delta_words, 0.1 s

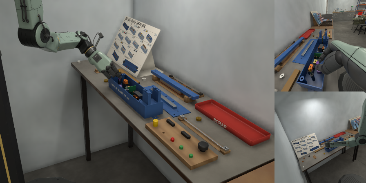R -88 582 1393, 57 79 24, 41 -1 -91, 1, tips 19 41 148, 22 67 151, 8 54 76, -13 52 67. Base. Camera 671, 1 43 90, 100 -2 0

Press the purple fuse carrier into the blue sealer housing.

R left 1 down 14 near 1 cw 1 close 1t501510497i502489496m500499501r500500500 B500500500
